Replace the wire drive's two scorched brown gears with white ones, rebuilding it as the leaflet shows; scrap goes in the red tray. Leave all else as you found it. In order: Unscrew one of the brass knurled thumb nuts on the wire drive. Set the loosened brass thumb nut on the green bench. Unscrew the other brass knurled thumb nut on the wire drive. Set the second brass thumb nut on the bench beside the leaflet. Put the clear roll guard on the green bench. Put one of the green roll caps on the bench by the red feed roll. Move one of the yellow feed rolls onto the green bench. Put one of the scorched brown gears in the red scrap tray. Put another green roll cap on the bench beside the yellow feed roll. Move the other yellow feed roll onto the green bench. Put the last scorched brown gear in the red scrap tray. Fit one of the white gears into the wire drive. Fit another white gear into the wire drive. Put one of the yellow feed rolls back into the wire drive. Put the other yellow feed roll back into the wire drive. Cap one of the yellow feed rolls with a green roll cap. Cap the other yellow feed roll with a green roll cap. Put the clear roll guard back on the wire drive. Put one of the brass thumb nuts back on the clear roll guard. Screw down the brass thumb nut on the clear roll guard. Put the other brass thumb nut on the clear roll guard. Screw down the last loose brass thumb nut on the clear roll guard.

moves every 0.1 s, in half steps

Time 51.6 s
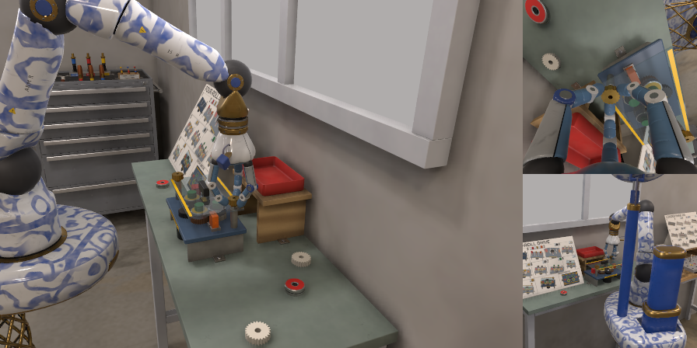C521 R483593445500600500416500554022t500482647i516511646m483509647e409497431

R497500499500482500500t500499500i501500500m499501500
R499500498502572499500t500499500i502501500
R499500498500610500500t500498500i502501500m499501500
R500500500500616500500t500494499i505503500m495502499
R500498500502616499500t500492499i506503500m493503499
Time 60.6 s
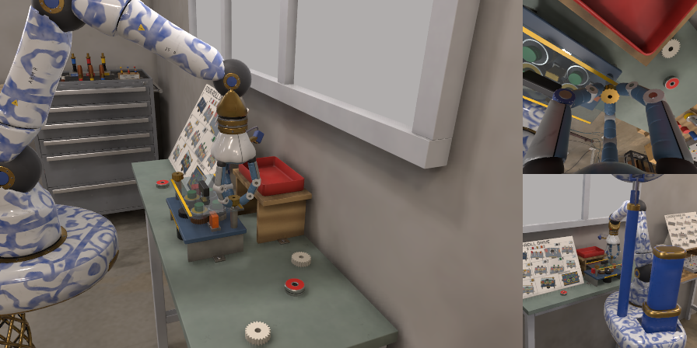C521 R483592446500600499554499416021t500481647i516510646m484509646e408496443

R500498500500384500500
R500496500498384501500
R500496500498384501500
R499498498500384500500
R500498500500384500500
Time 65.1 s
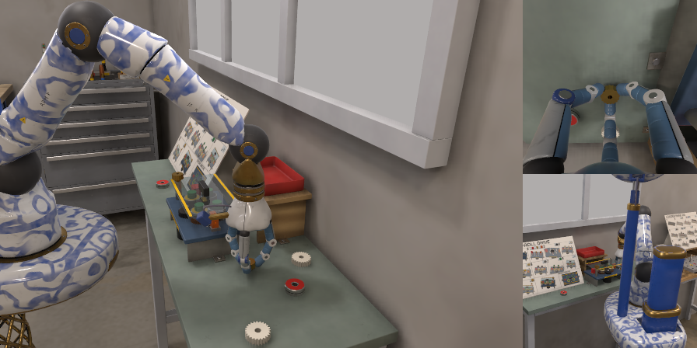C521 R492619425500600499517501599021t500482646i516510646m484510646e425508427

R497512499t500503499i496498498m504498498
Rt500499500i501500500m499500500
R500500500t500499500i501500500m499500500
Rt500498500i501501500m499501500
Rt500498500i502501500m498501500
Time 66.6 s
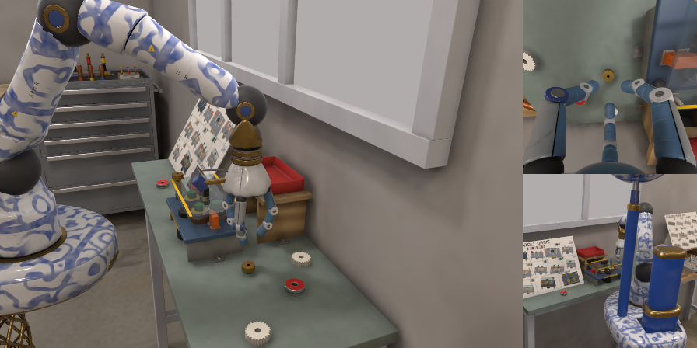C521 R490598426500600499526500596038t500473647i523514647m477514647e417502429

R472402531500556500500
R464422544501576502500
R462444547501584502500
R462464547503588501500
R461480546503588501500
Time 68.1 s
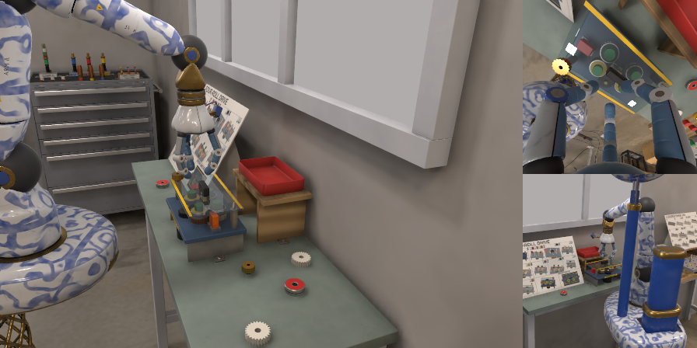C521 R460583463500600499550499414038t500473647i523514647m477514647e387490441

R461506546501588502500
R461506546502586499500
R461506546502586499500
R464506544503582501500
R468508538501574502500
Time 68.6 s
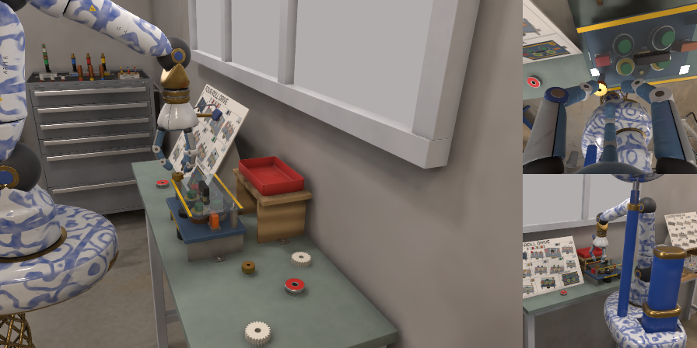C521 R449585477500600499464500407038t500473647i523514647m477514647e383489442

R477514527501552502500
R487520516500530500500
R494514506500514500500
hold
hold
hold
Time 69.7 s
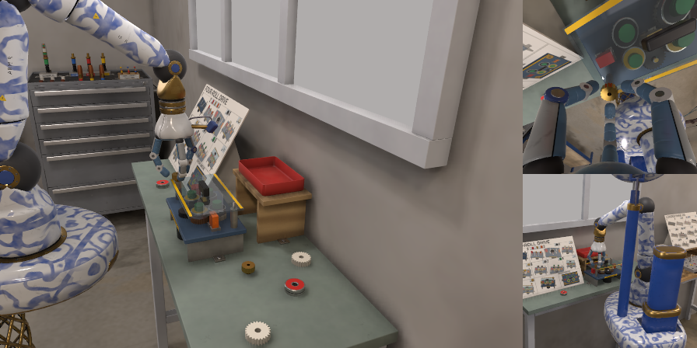C521 R447592480500600500446500416038t500473647i523514647m477514647e384490443

R500512500t500505500i496498500m505497500
R500506500t500505500
Rt500505500i496497500m505497500
Rt500505500i496497500m505497500
Rt500505500i496497500m505497500
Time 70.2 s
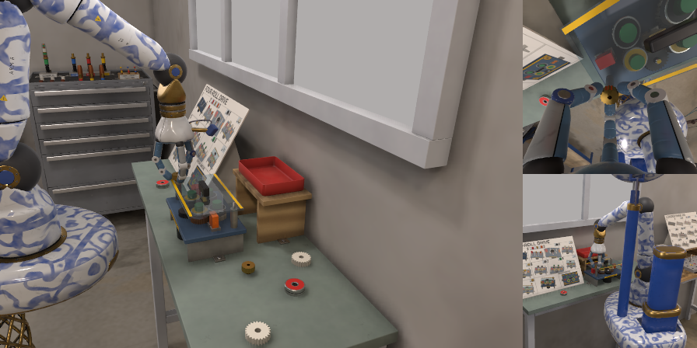C521 R447593480500600500446500416025t500480647i518510647m482511648e385490443

Rt500500499i495498500m501499499
Rt500502499i499500499m503498498
Rt500507497i494497497m509495496
Rt500511496i490494495m513492494
Ri489494495m513492494
R500498500501492502500
R500498500500450500500
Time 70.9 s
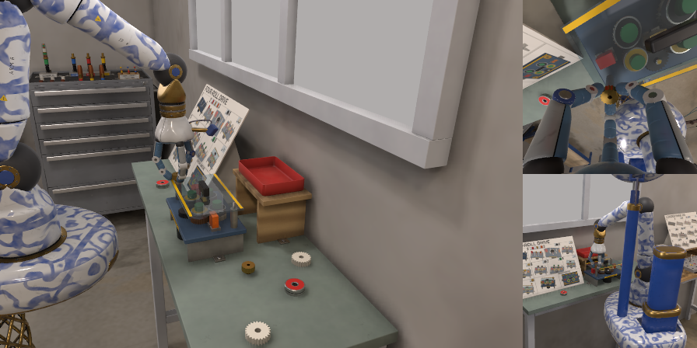C521 R447593480500600500448500415021t500481647i516509646m484510647e385490443

R500498500500406500500
R500498500500388500500t500510496i490493494m514492493
R500498500500386500500t500511495i489492493m515492492
R499498498499382498500t500512495i487491493m517491492
R499498498499384498500m518491491
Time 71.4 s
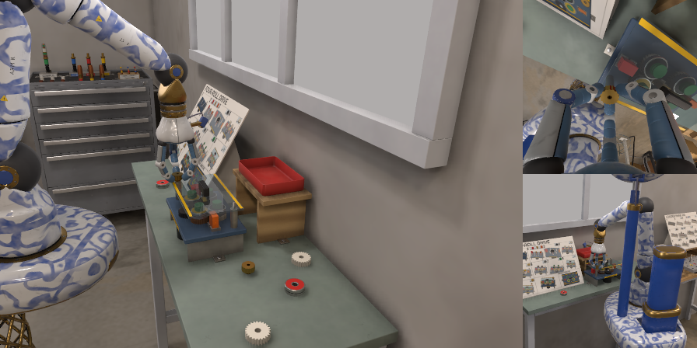C521 R447593480499600500535501406021t500481647i516509646m483509647e386490443

R500498500500384500500t500513494i487491493
R500498500500384500500i486491492m517491491
R500498500499386498500
R500498500499384498500
R500498500500382500500
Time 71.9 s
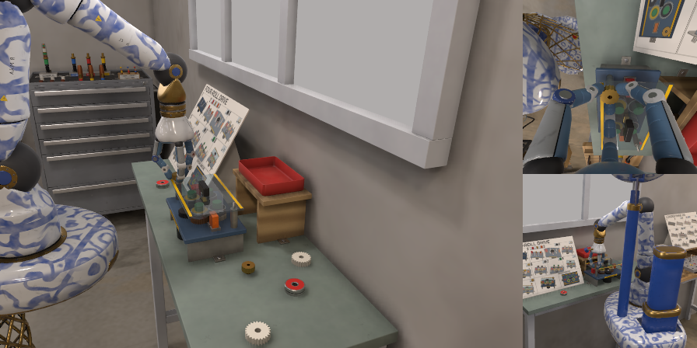C521 R446593480500600500600500502021t500482647i516509646m484509647e386490443

R500498500500386500500
R500498500499386498500
R500498500499382498500
R500498500500384500500
R502498499500384500500
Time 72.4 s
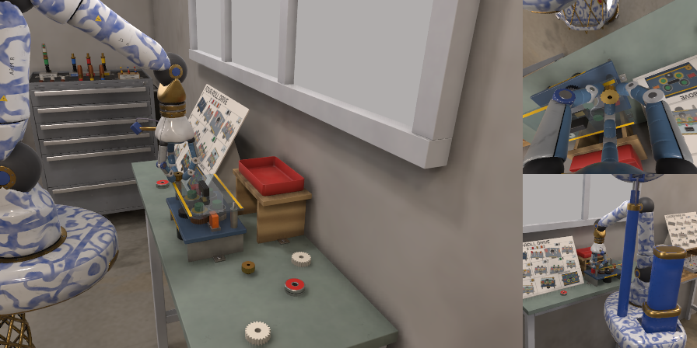C521 R446593480500600501542500591021t500482647i516509646m484509647e386490443

R500498500499382498500
R500498500499384498500
R500498500499384498500
R500498500499384498500
R500498500500382500500
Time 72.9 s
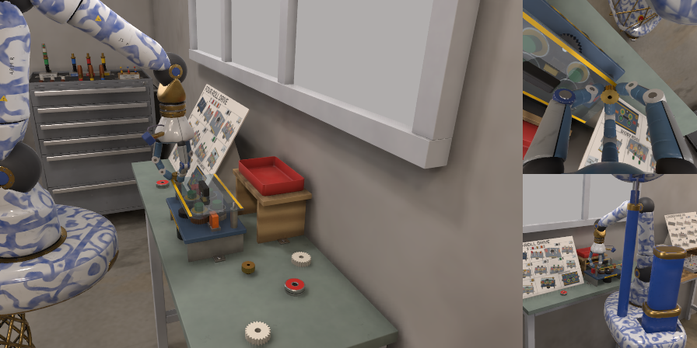C521 R446593480500600500437500577021t500482647i516509646m484509647e386490443

R500498500500384500500t500510496i490493495m513493494
R500498500499384498500t500503499i496497498m504498498
R500498500499400498500t500499500i501500500m499500500
R500498500500482500500t500499500i501501500m499501500
R500498500500572500500t500498500i502501500m499501500
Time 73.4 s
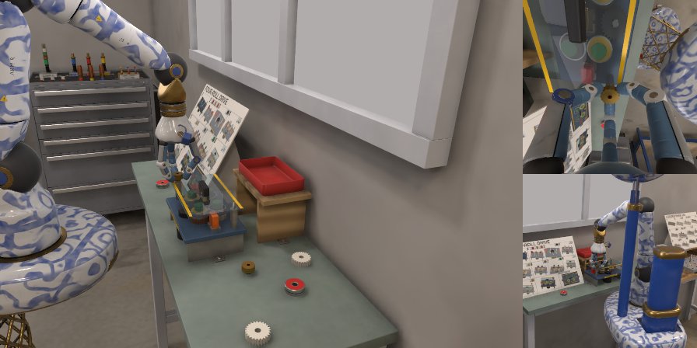C521 R447593480499600500400499509025t500480647i518510647m482510648e386490443

R500500500500610500500t500498500m498501500
R500500500501616502500t500495499i504503499m495503499
R500500500501616502500t500493500i506503500m494503499
R500500500500616500500i505503500
R500500500500616500500t500497500
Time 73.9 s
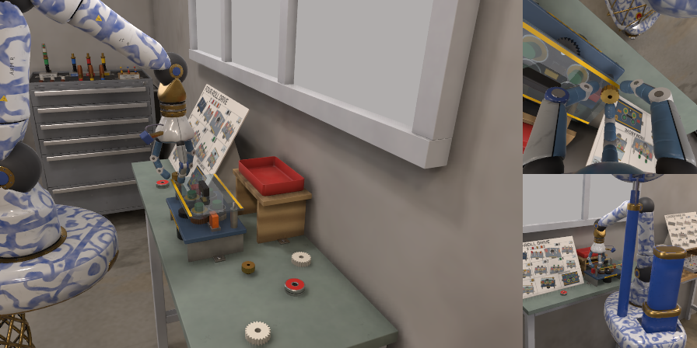C521 R447593480500600500462500593037t500473647i523513646m477513647e386490443

R500498500501616502500
R500498500501616502500
R500500500500616500500
R500500500500616500500
R500500500503616501500
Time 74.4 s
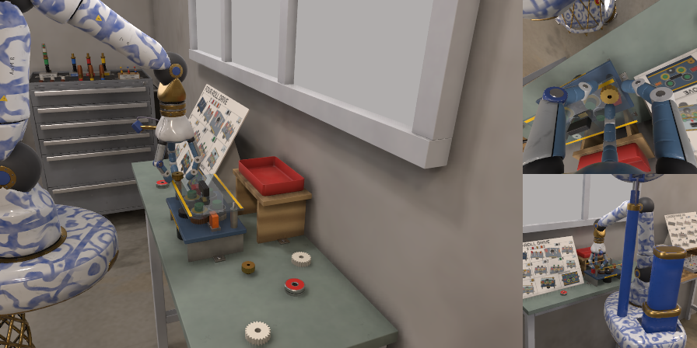C521 R446593480500600500559500581040t500472647i524514646m476514647e386490443

R502500499503616501500
R499500498501616502500
R500500500501616502500
R500498500500616500500
R500498500500616500500
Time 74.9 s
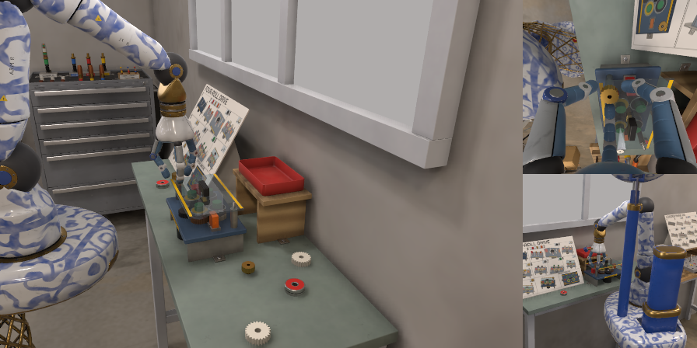C521 R447593480500600500596500472040t500472647i524514646m476514647e385490443

R500500500501616502500
R500500500501616502500
R500500500500618500500t500503500i498499500m503499500
R500500500500616500500t500505500i496498500m504497500
R500500500501616502500t500505500m504497500
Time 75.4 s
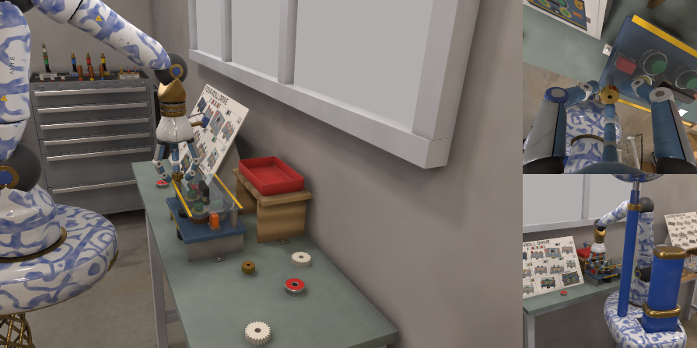C521 R447593480499600500516500401035t500474647i523513646m478513647e386490443

R500498500501616502500t500505500i496498500m504497500
R500498500500610500500t500505500i496498500m505498500
R500500500500566500500t500505500i496498500m505498500
R500500500500522500500t500505500i496497500m505498500
Rt500500499i496497500m500499500
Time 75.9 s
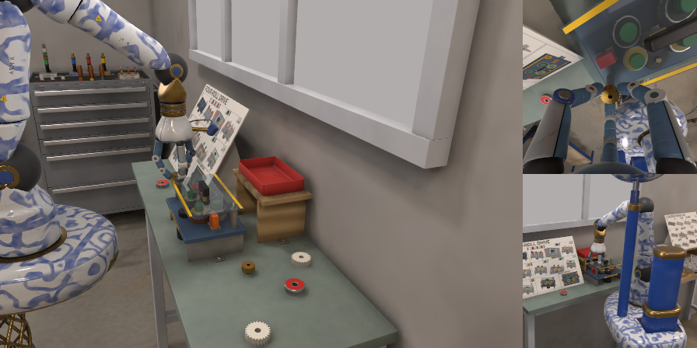C521 R447593480499600501445500416024t500481647i518511647m483510647e385490443

Rt500503499i497498499m504497498
R499500498500492500500t500508496i491495495m510493494
R499500498499450498500t500510496i490495494m512493494
R501500497498406497500
R499500498499386498500i491494495
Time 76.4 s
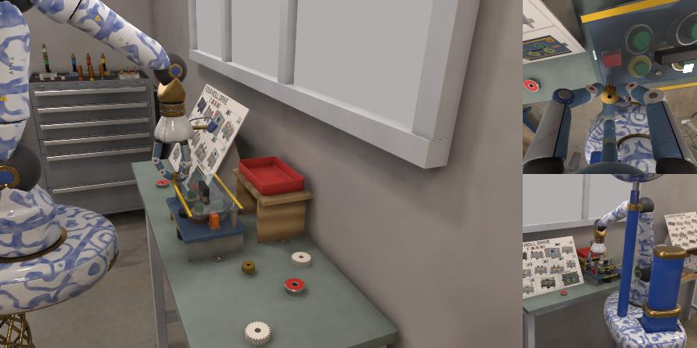C521 R447593480500600500480500402021t500481646i516510646m483509646e385490443

R499500498500384500500t500511495i490493494m514494493
R501500497497384499500t500512495i488492494m515493493
R500498500497384499500t500513494i487492493m515493492
R500498500500384500500
R501500497500384500500i487491493
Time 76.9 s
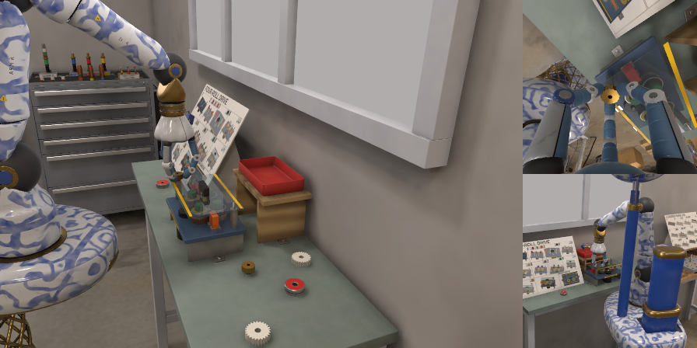C521 R446593480500600500579500439021t500482646i516510646m484509646e385490443

R501500497499384498500
R502500499497384499500
R502498499497384499500
R500498500497382499500
R500500500499384498500
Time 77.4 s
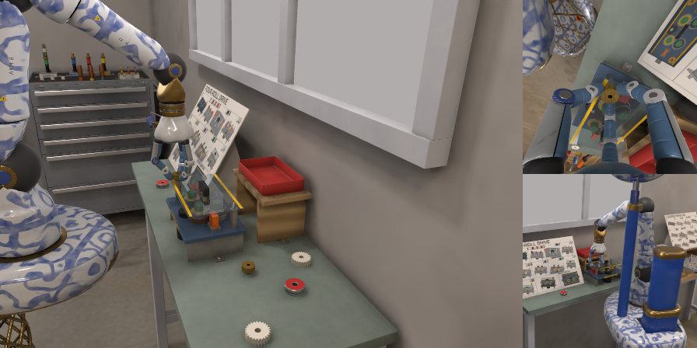C521 R446593480500600500590500545021t500482646i516509646m485509646e385490443

R500500500500384500500
R500498500498384501500
R500500500497384499500
R500500500499384498500
R499498498499382498500
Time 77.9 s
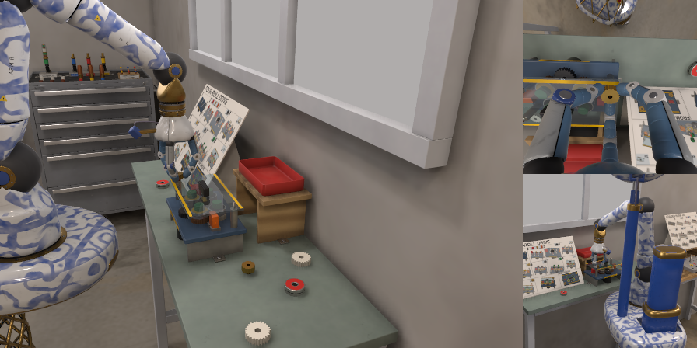C521 R447593480500600500499500600021t500482646i516510646m484509646e385490443

R499498498497384499500
R500500500497384499500
R500500500498384501500
R499498498500384500500t500508497i490493495m511494495
R499500498499384498500t500503499i497497499m504498499
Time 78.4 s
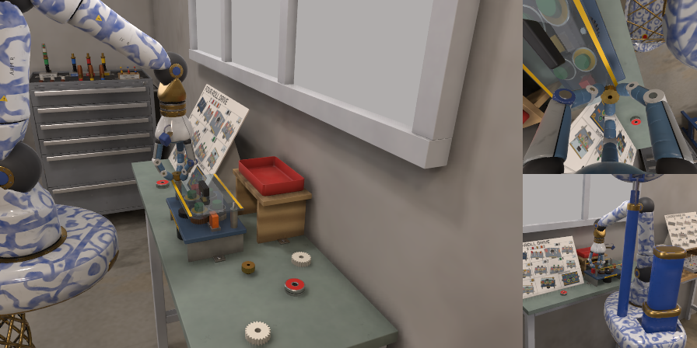C521 R447593480500600500410500543021t500482646i516510646m484509646e385490443

R499500498499400498500t500499500i501500500m500501500
R500500500500484500500i502501500m500501500
R500500500500570500500t500499500i502501500m499502500
R499500498500608500500t500498500i502501500
R500500500503616501500t500494499i505503500m495502499
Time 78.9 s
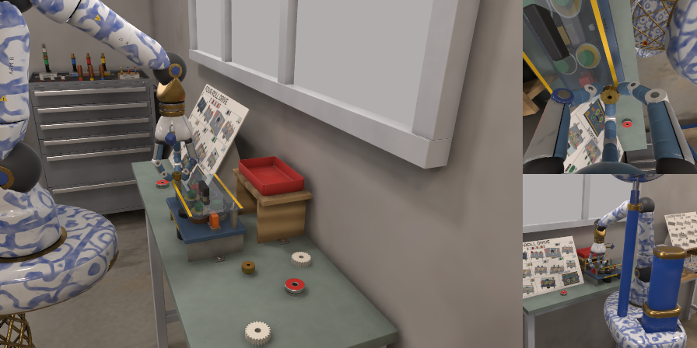C521 R446593480500600500413500549026t500479647i518511646m482512647e385490443

R500500500503616501500t500493499i506503500m494503499
R500500500501616502500t500494500m495502500
R500498500501616502500
R502498499500616500500
R502500499500616500500
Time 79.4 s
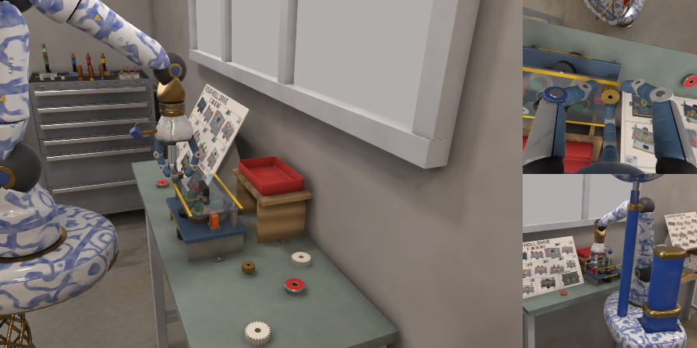C521 R446593480500600500495500600039t500472646i524514646m476514647e385490443

R500500500503616501500
R500500500503616501500
R500500500503616501500
R500500500501616502500
R500498500500616500500
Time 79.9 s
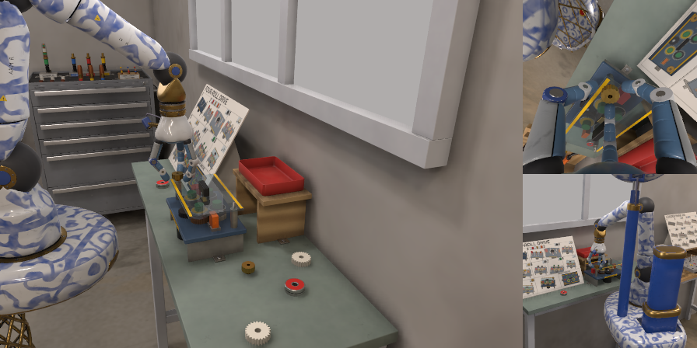C521 R447593480500600500592500538039t500472646i524514646m476514647e385490443

R500500500502618499500
R500500500503616501500
R500500500503616501500
R500500500500614500500
R499498498501614502500
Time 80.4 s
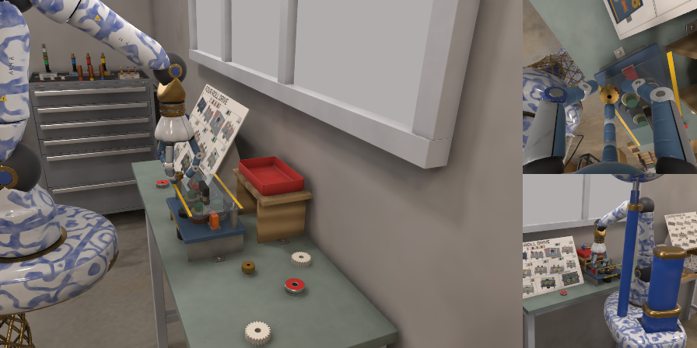C521 R447593480500600500581500442039t500472646i524514646m476514647e385490443

R500498500503616501500t500502500i498499500m503499500
R500500500502616499500t500504500i496498500m505498500
R500500500500616500500t500504500m505497500
R500500500501616502500t500504500i496497500m504497500
R500500500503608501500t500504500i496497500m504497500
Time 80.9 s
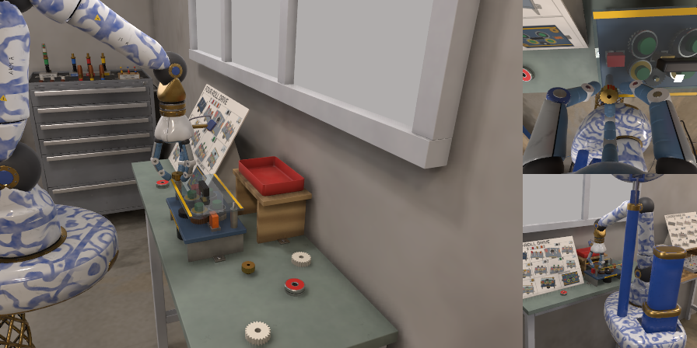C521 R447593480500600500472500404030t500476646i520512646m481511647e385490443

R500500500500566500500t500504500m505497500
R500498500500524500500t500504500i496498500m505497500
R500500500t500499500i496498500m500500499
Rt500499500i496498500
R500500500500490500500t500504499i496497498m507495497
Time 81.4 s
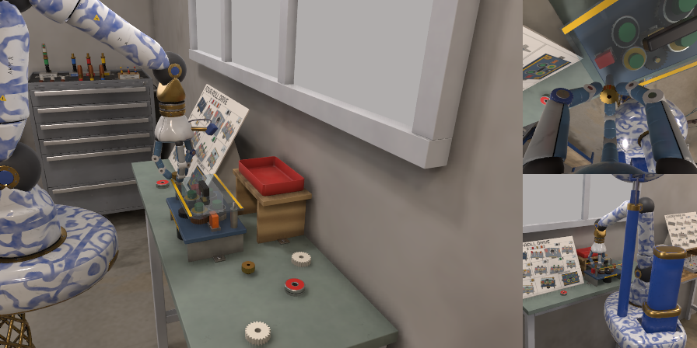C521 R446593480500600500445501417024t500479647i516510647m483510647e385490443

R500500500498450501500t500508497i492495495m512493495
R500498500497406499500i493496496m511494496
R501498502499388498500t500508497i492495495m511495495
R500498500500384500500t500508497i490494495m512494494
R500498500498382501500t500509496i489493494m514492493
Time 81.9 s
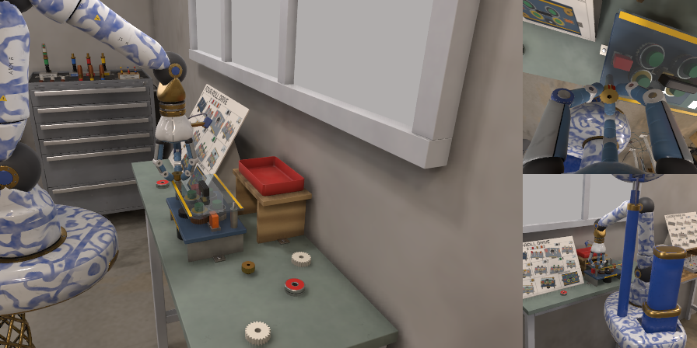C521 R447593480500600500524500403021t500480646i516509646m484509647e385490443

R500498500497382499500t500510495i487492493m515492492
R500498500500384500500t500512495i486491492m517491491
R500498500500384500500t500511495
R500498500500384500500
R500498500500384500500
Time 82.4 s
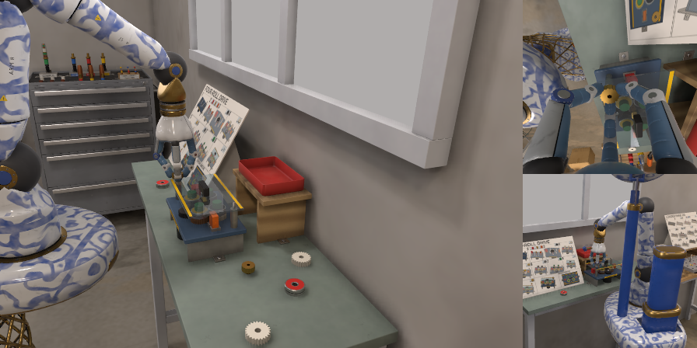C521 R447593480500600500595500469021t500481646i516509646m485509647e385490443

R500498500497384499500
R499498498497384499500
R499498498498384501500
R499498498500384500500
R499498498500384500500
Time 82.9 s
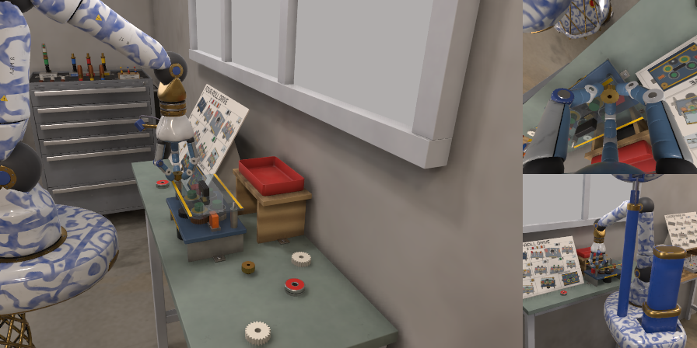C521 R447593480500600500561500579021t500481646i516509646m485510647e385490443

R499498498497384499500
R499498498497384499500
R501498497498384501500
R501498497498384501500
R501498497499384498500
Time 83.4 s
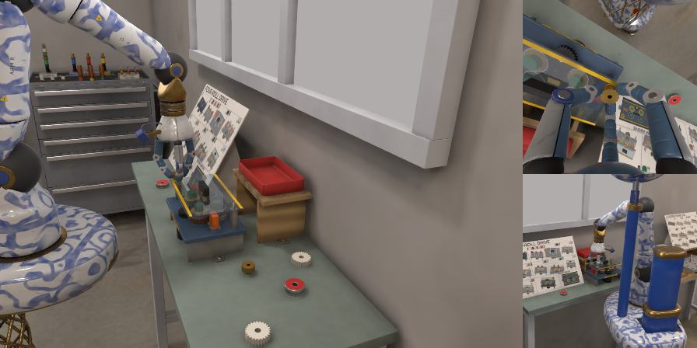C521 R447593480500600500455500590021t500481646i516509646m485510647e386490443

R501498497499384498500
R501498497498382501500t500508497i489494495m513492494
R501498497498384501500t500503499i496498498m505497498
R502498499499400498500t500499500i501500500m500501500
R502500499499484498500t500499500i502500500m500501500
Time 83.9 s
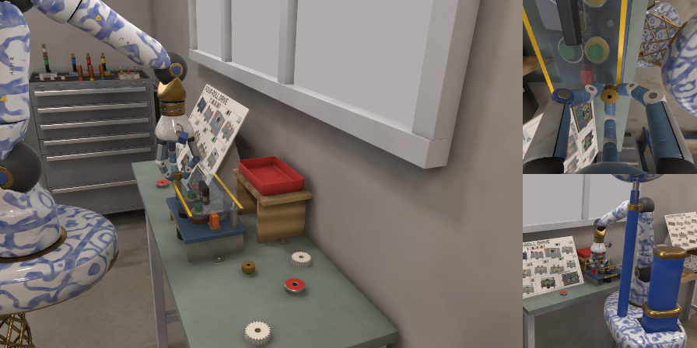C521 R446592480500600500400500503023t500480646i516511646m483510647e386490443

R502500499500572500500t500498500i502500500m499501500
R500500500503610501500t500498500i502501500m499501499
R500500500502616499500t500494500i505503500m494502499
R500498500500616500500t500494500i506504500m493503499
R500498500501618502500i505503500m494502500
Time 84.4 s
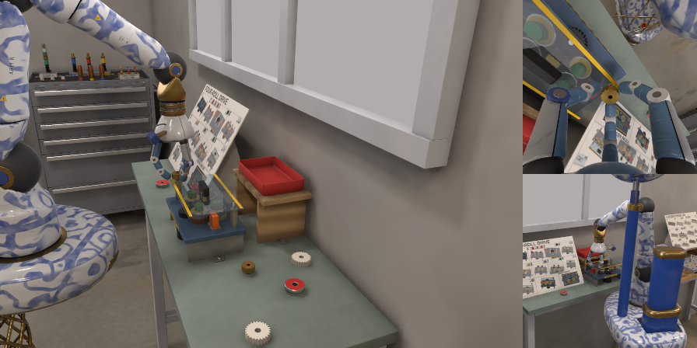C521 R447592480500600500443500582034t500475646i521513647m479513647e385490443

R500500500503616501500
R500500500502616499500t500499500
R500500500500616500500
R500500500501616502500
R500500500503614501500
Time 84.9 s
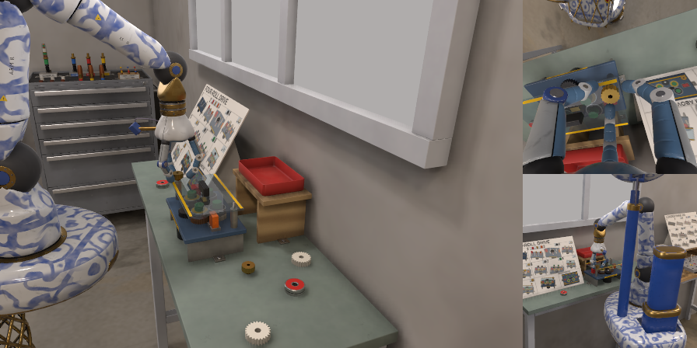C521 R447592480500600500549500587040t500472646i524514647m476514647e385490443

R500500500502616499500
R500500500500618500500
R500500500501616502500
R500498500503616501500
R499498498502616499500
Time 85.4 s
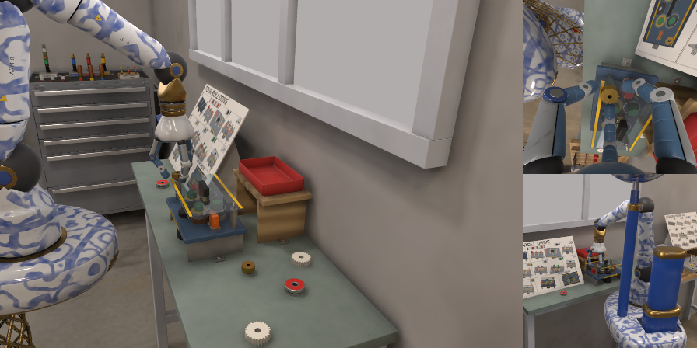C521 R447592480500600500600500505040t500472646i524514647m476514647e385490443

R499500498500616500500
R500500500500616500500
R500500500502614499500
R500500500502614499500t500502500i498498500m503498500
R500498500503616501500t500504500i496497500m505497500
